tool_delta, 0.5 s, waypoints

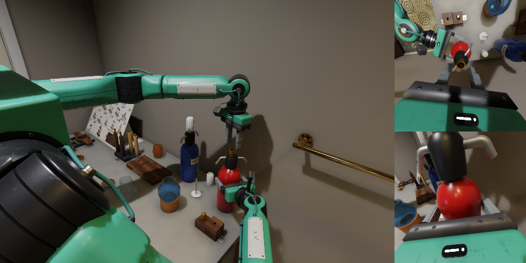R 143 556 702, -27 16 95, 96 0 28, 89. L 144 384 694, 2 100 -1, -50 1 87, 43. Base. Camera 700, 1 44 90, 100 -3 0

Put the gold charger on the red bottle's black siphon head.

R501500500500500500483 L546481501524477416482 B500500500
